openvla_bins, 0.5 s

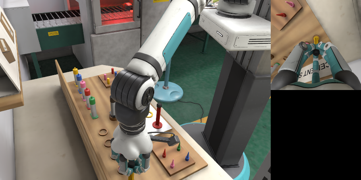R -9 207 550, -1 82 57, -89 25 -39, 8, tips 0 -12 146, 10 -4 145, 7 10 146, -7 10 146, -10 -4 145. Base. Camera 588, 1 -83 -56

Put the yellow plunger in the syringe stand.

128 118 123 128 128 128 29 128 135 122 122 131 123 122 121 118 133 121 120 133 132 122 128 128 128
